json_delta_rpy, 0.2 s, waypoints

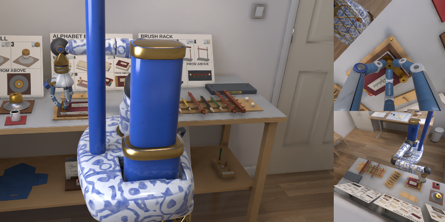R 413 265 852, 1 -1 -100, 94 34 1, 15, tips 0 -16 146, 15 8 146, -12 6 146. Base. Camera -1033 200 1476, 88 -24 -41, -23 -97 6

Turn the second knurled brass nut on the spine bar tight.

{"arm": {"position": {"x": -0.5, "y": 1.0, "z": -1.2}, "rotation": {"roll": 0.0, "pitch": 0.0, "yaw": -18.0}, "grip": 0.00, "thumb": {"thumb_x": 0.0, "thumb_y": 18.7, "thumb_z": -10.6}, "index": {"index_x": -25.7, "index_y": -16.0, "index_z": -17.9}, "middle": {"middle_x": 24.3, "middle_y": -11.5, "middle_z": -16.8}}, "base": {"forward": 0.1, "left": 0.2, "turn_left": 0.0}}
